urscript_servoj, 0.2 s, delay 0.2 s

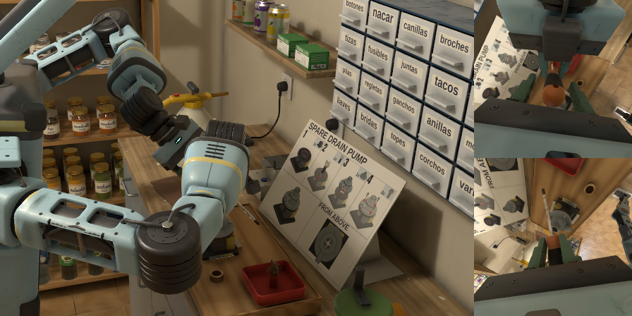R joints 92 46 -75 108 -86 66 115, 469 -105 256, 21 55 -81, -75 -44 -49, 26. L joints 123 10 -106 112 -119 61 -142, 440 -84 282, 64 -34 -69, -77 -31 -56, 66. Torso joints 518. Base. Camera 79 -1225 877, 32 85 -42, 94 -33 3
servoj([1.6065, 0.7957, -1.3150, 1.8820, -1.4927, 1.1530, 2.0126]) # right
rq_move(195) # right
servoj([2.1476, 0.1754, -1.8502, 1.9608, -2.0814, 1.0593, -2.4729]) # left
rq_move(101) # left
set_torso([0.518])
set_base([0.000, 0.000, 0.0000])

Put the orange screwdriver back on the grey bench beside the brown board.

servoj([1.6069, 0.7962, -1.3147, 1.8842, -1.4930, 1.1529, 2.0145]) # right
rq_move(254) # right
servoj([2.1946, 0.2125, -1.8170, 2.0332, -2.0379, 1.0919, -2.4608]) # left
